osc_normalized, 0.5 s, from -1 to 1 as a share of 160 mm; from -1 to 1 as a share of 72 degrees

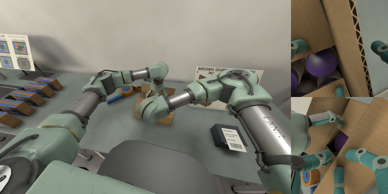R 489 51 161, 77 -1 -64, -64 1 -77, 27, tips 0 -22 147, 19 9 146, -18 10 146. L 611 73 110, 25 7 -97, 94 23 26, 112, tips 0 63 147, 57 -32 147, -56 -32 146. Base. Head 14 45. Camera 103 20 594, 68 17 -71, 25 -97 0

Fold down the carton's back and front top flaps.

[0.089, 0.005, -0.225, 0.000, 0.000, 0.000, 0.58, 0.000, 0.000, 0.000, 0.003, 0.013, -0.002, -0.009, 0.011, 0.008, 0.012, 0.002, 0.236, 0.000, 0.000, 0.000, 0.43, 0.000, -0.182, -0.019, -0.210, 0.118, -0.033, 0.198, 0.119, -0.035, 0.000, 0.000, 0.000, 0.000, 0.000]
